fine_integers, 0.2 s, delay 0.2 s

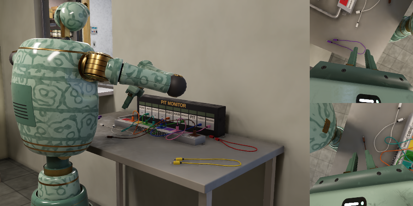R 347 -68 995, -26 43 -87, 86 51 -1, 23. L 369 368 1084, 7 -29 -96, -97 -24 0, 23. Base. Camera -770 -1346 1311, 71 68 -18, 69 -72 0
34706,-6803,99473,-13253,-23094,-3463,2300,36901,36846,108394,23064,-18148,3473,2292,0,0,0

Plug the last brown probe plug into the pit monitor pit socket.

34754,-6875,99446,-13250,-23084,-3467,2300,36960,36770,108400,23068,-18150,3462,2292,39,6961,-12
